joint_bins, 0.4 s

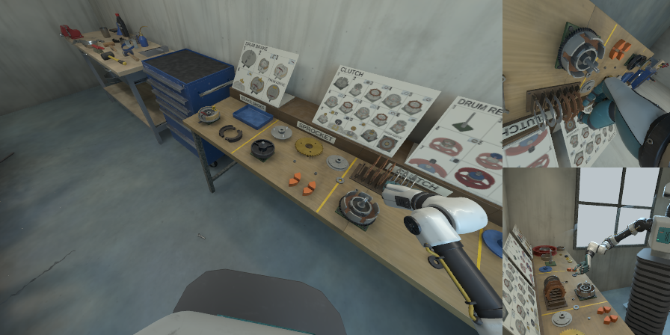R joints -7 51 114 38 -48 -94, 496 -442 156, 81 -48 -34, 20 77 -60, 5, tips 15 32 124, 16 62 125, 6 43 74, -10 40 66, -21 39 60. Torso joints 428. Base. Camera 70 6 678, 65 10 -75, 15 -99 0

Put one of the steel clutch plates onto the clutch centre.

137 142 82 205 180 147 13 128 128 128 128 128 128 128 128 128 128 128 128 128 128 128 128 128 128 128
